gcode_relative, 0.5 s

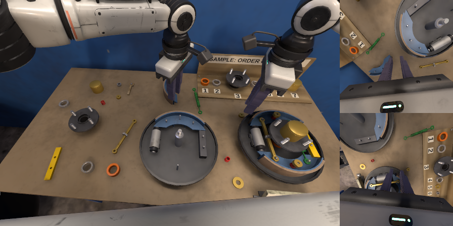R 411 -276 145, 0 0 -100, 89 -45 0, 25. L 506 -48 120, 7 -1 -100, -81 58 -6, 26. Base. Head -4 54. Camera 143 -5 506, 58 -4 -81, -7 -100 0

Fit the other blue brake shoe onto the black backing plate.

T2 G91 G1 X42.7 Y11.0 Z-8.9 A2.3 B-2.8 C-19.1 S26.3
